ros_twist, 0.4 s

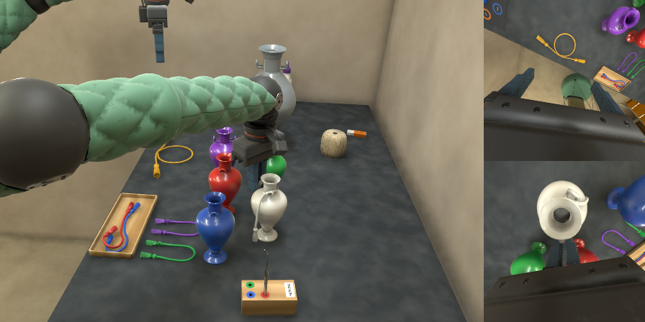R 888 21 912, 0 0 -100, -85 -52 0, 9. L 689 373 1118, 0 0 -100, 0 -100 0, 110. Camera 709 -788 1448, 15 85 -50, 99 -16 3

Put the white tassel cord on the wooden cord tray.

right_twist: {linear: {x: 0.055, y: -0.025, z: 0.106}, angular: {x: 0.00, y: 0.00, z: 0.00}}
right_gripper: {position: 0.000}
left_twist: {linear: {x: 0.000, y: 0.000, z: 0.000}, angular: {x: 0.00, y: 0.00, z: 0.00}}
left_gripper: {position: 0.110}
